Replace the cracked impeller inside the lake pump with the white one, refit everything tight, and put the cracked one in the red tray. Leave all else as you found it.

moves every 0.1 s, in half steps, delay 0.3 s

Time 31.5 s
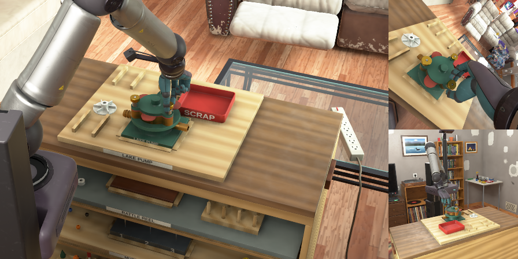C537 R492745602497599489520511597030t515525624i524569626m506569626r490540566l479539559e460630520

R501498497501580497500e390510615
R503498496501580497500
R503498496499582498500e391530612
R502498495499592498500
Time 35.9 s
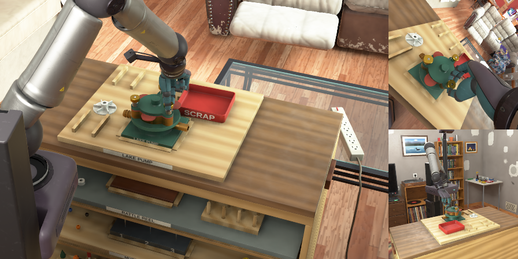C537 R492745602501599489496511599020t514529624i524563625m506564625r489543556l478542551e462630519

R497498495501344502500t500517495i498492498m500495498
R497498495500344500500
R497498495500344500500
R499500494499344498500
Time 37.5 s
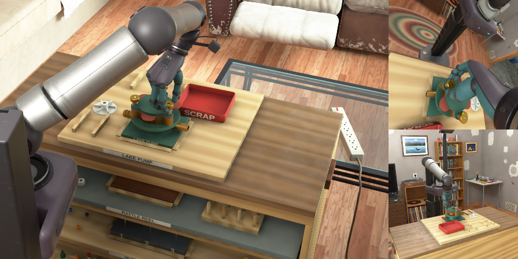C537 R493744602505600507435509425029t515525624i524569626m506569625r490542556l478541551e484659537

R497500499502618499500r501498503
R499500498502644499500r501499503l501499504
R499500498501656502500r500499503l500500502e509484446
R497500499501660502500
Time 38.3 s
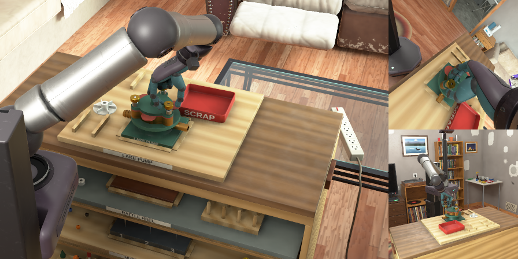C537 R493744602510599498403510522030t515524624i524570626m506569625r490539565l478539559e485653524

R501500497502656499500
R502500495502650499500
R500500496502638499500
R502498495502620499500
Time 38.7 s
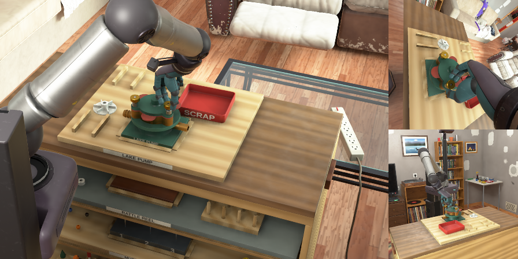C537 R493745602504599490456510589031t515524624i524570626m506569625r490540566l479539560e476641515

R502498495501602497500
R502496495501590497500e392480607
R502496495501584497500
R502498495501582497500e392504611
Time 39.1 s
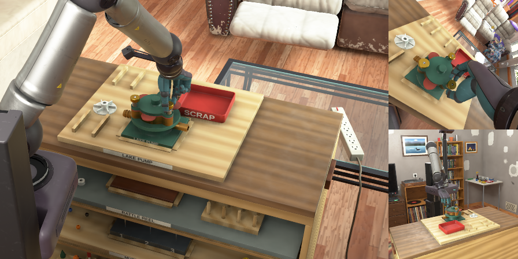C537 R492745602496599489530511595031t515524624i524570626m506569625r490540566l479539560e458628521

R501498497501582497500
R501498497501582497500e394526611
R501498497499588498500
R502498495498600496500
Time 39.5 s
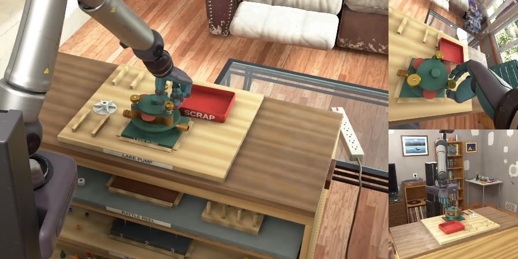C537 R493745602493599492566511574031t515524624i524570626m506569625r490540566l479539560e441624534

R502498495498612496500t500504501i500494500m500495500
R501496497498628496500
R500496496498636496500t500504500i500494500m500495500
R498498496499608498500m500499499
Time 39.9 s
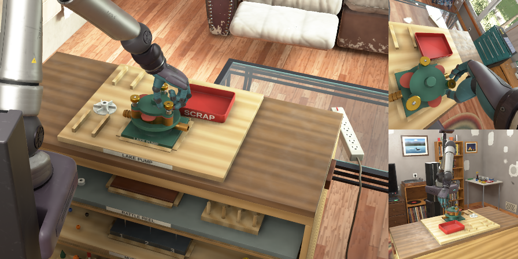C537 R493745602489599497596511526030t515524624i524570626m506569625r490540566l479539560e423627548

R498500496499558498500t501509498i499496499m500497499r500500499l500500499
R499502498500482500500t502515496i499493498m500494498r500500497l501500497
R501502497498416501500t502515496m500492497
R501500497500378500500t501511497i499494498m500494498r500500497
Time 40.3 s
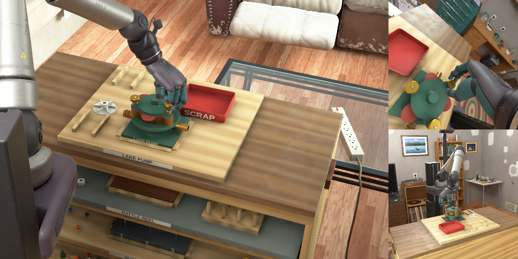C537 R493744602491600504591510461023t514527625i524564626m506565625r490540566l479539560e409638564

R501500497500366500500r500500497l501500497
R499500498500376500500t500513496i498493497m500493497
R499500498502390499500t500515495r500500497
R499500498502406499500t500516495i499492497m500492497r500500497l500500498e613482435
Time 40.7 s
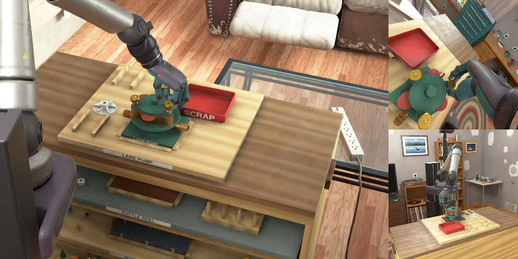C537 R493744602490599499599510501020t516529624i524563625m506564625r490540563l479539557e412634559

R499500498502414499500i499492498l500500498
R501500497502416499500r500501497l500500498e613504440
R501498497503418501500t500512497i499494499m500494498l500501498
R501498497503418501500i499495499e611522445
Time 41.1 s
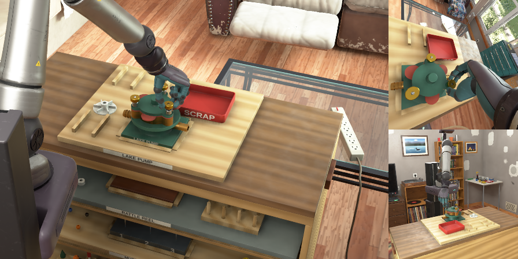C537 R492744602492599493581510558019t515529624i524563625m506564625r490540559l479539554e429625543

R501498497503416501500t500514496i499494498r499501499
R499500498503402501500t500516495i499493498m500493497l500501499e616544451
R499498498503386501500r499502499
R499498498503368501500
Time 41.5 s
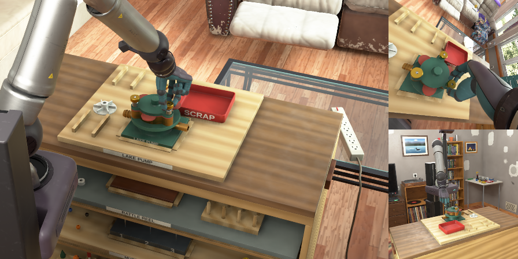C537 R492744602496599490547511588020t515529624i524563625m506564625r490541557l479540552e447625529

R500498496503356501500t502516495l500501500
R500498496503348501500
R500498496503344501500
R500500496501344502500
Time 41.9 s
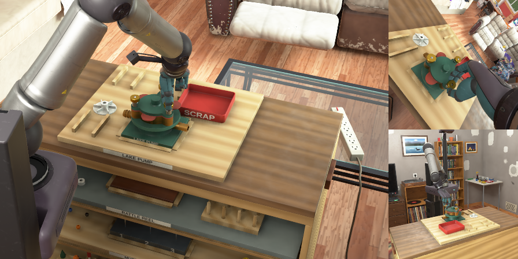C537 R492744602502599489485511598019t514528624i524561625m506564625r490542556l478541551e464632517

R500502496500344500500
R500502496500344500500
R500502496499344498500
R497502495497344499500
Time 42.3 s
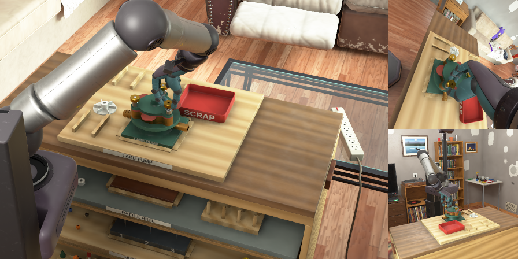C537 R492744602508600496415509552019t515529624i524562625m506564625r490543556l478542551e480645517

R499502494496344497500t499514496e499564610
R498502496497368499500t500507499i499497499m500496499
R498500496497408499500t501500500i500501500m500499500
R498500496497450499500t501498500i500503500m500502500
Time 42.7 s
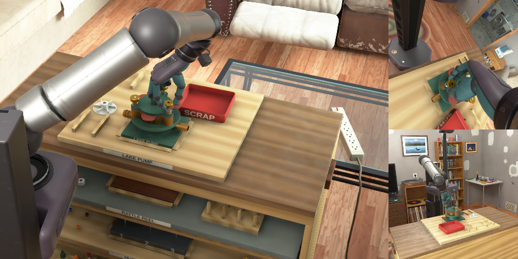C537 R493744602509600505406510468019t515530624i524563625m506564625r490543556l478542551e486656529

R498502496t500498500i500501500r500499502l500499502
R498504496t500507499i499496499m500497499r501498509l501497508
Rt500511498i499493499m500494499r500498506l501498505
Rt500509498i499495499m500495499r500500501l501500501
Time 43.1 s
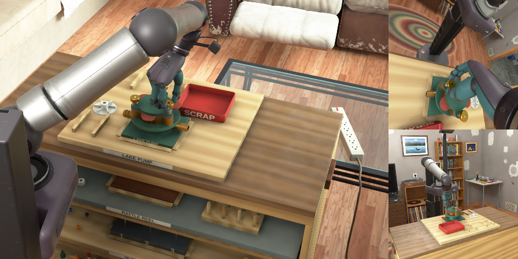C537 R493744602505600508433509426023t516528624i524565625m507566625r490543556l478542551e485659536

Rt500509498i499495499m499495499
R498500496t501511497i499494498m499495498
R498496496t501512497m499494498r500501497l500501498
R498494496t501514496i499493498l500501498
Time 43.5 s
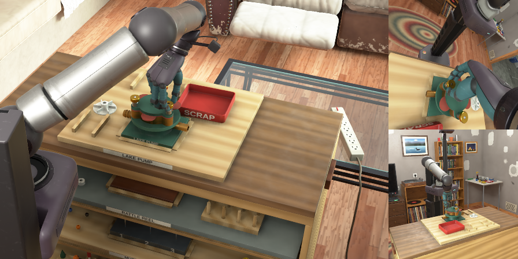C537 R493744602505600507435509425020t515529624i524563625m507565625r490541561l479540556e485659537

Rt501512497i499495498r500501497
Rl500501498
Rr500501498
hold
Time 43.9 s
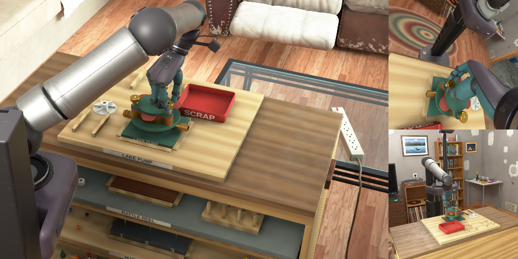C537 R493744602505600507435509425019t515530624i524563625m506565625r490542558l478541553e484659537

hold
R496482497500506500500
R498462496500520500500
R503442496500554500500
R511438495500590500500
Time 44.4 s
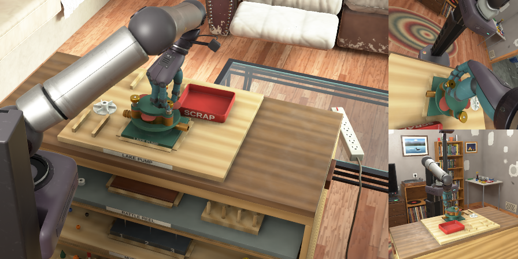C537 R493743602505600507435509425020t515530624i524563625m506565625r490543556l478542551e484659537

R525460492500616500500
R539488488500628500500t501513496i499494498m500493497
R547522486500630500500t501515495i499493498e522510458
R545544487500632500500t501517495i499492498m500492497
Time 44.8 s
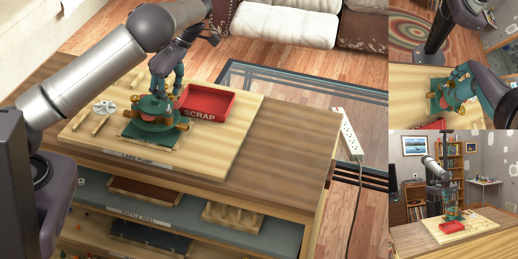C537 R493736602507600505418509443020t515530624i524563625m506565625r490543556l478542551e483656533

R541558489501632502500
R537564488503632501500
R533566490502632499500
R530568489502632499500
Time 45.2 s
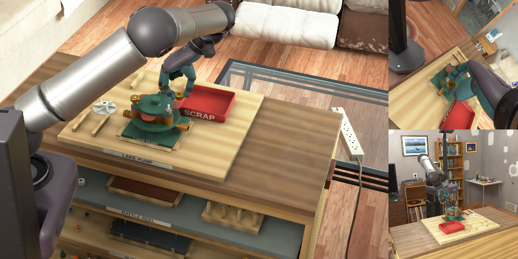C537 R501737600509600498401510511019t515530624i524563625m506564625r490543556l478542551e485653523

R529570490502632499500
R529572490502632499500
R526574489501632497500
R522574491499630498500
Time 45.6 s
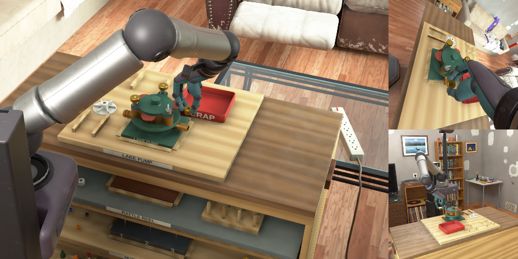C537 R507747599506600492435510576019t515530624i524563625m506565625r490543556l478542551e484649514

R516572492499624498500
R512568492501612497500
R505556493501578497500
R501542493t501512497i499494499m500493498
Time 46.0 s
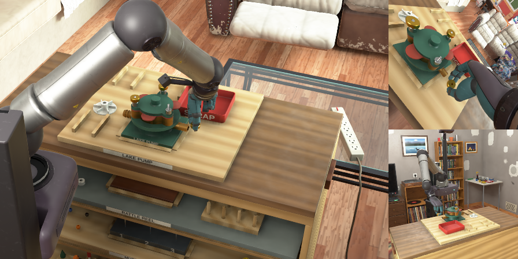C537 R511759598499599490504510599019t515530624i524563625m506565625r490543556l478542551e479644516

R499526494t500504499i500498499m500498499
Rt500499500i500501500m500501500
Rt500497500i500503500m500503500
Rt500495500i500505500m500505500
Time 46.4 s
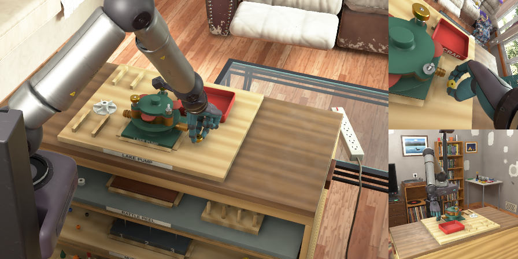C537 R513768597494600492552510585019t515530624i524563625m506565625r490543556l478542551e474642529

Rt500493500i500508500m500507500r500498503l501498503
Rt500495500i500506500m500505500r500497504l500499503
Rm500502500r500498506l500499504
Rl500499502
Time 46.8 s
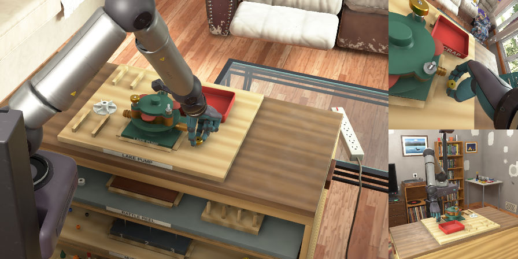C537 R513770597495600492553510584025t515527624i524566625m506568625r490543556l478542551e474643530

R498500496l501498504
R500498496r500500502
Rr500500502l501499503
Rr500500502
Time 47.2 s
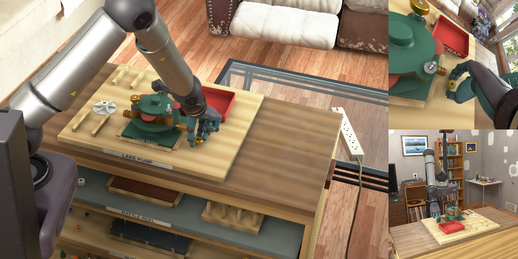C537 R513770597495600492553510584035t515522624i524572625m506572625r490540562l478540555e474643530

Rr500500502l500500501
Rr500500502
hold
hold
R497482495500512500500
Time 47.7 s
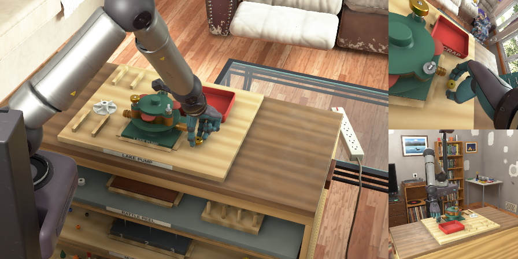C537 R513770597495600492553510584035t515522624i524572625m506572625r490540565l479539559e474643530

R496464496500526500500t501501500i499499500
R494448496500546500500
R492442497499562498500
R495440498499572498500e340480637
R491438500501578497500e330498638
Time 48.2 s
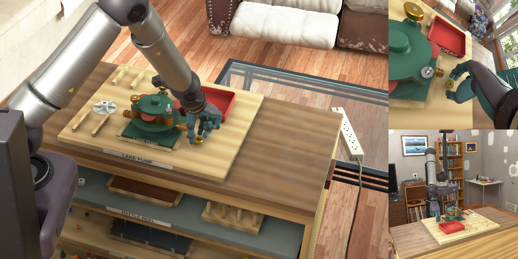C537 R513766597494599492560510580035t515522624i524571625m506572625r490540566l478539559e471641532

R489438501501580497500e331516628
R487436500499582498500e339528616
R481436503499588498500e344544609
R471430505497600499500e342564605
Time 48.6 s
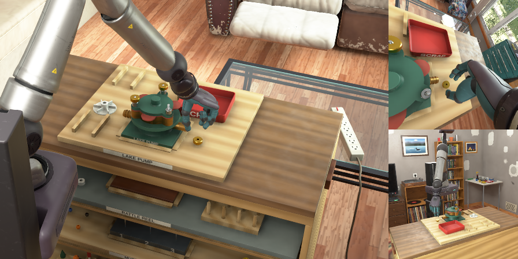C537 R511757597491599495586510551034t515522624i523571625m506572625r490540566l478539559e449634547

R458428510498614496500e347582601
R440430514496624497500e364596594
R427438519496630497500
R415454522496634497500
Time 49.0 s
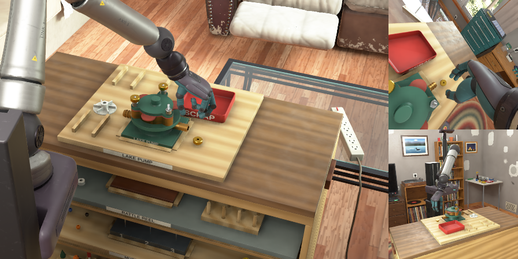C537 R508747598489599500599511502034t515522624i523571625m506572625r490540566l478539559e424636561

R407470524497634499500
R402488524497636499500
R400500523498634501500
R402514522496636502500
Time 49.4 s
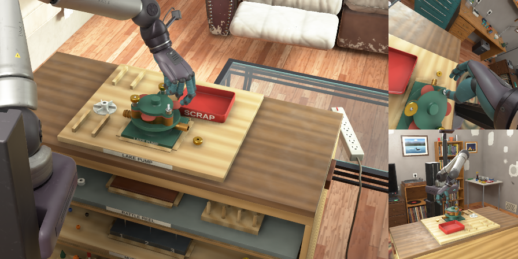C537 R496737602493600507576510435034t515522624i523571625m506572625r490540566l478539559e404648572

R406520522496632502500
R416526519497620504500
R429524515497600504500
R454518507499564503500
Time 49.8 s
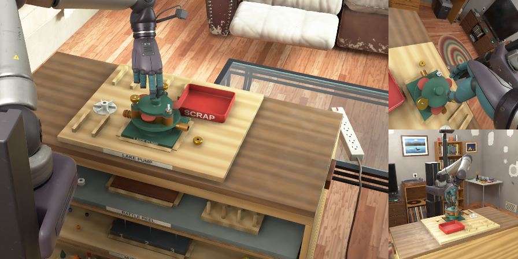C537 R481737607500599510510510401034t515522624i523571625m506572625r490540566l479539559e401658579

R479510502499534503500
hold
hold
hold
